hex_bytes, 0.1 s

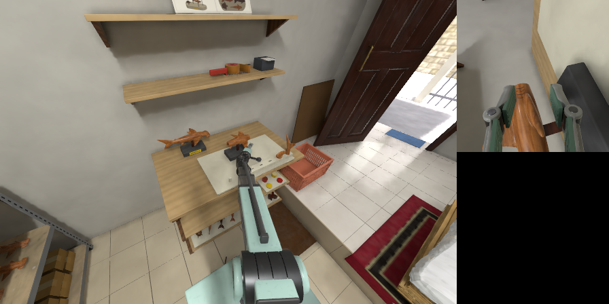R 163 731 862, 36 25 90, -17 96 -20, 44. Base. Camera 876, 0 67 74, 100 0 0

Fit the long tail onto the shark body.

8B57A586674986684F8BE800800800
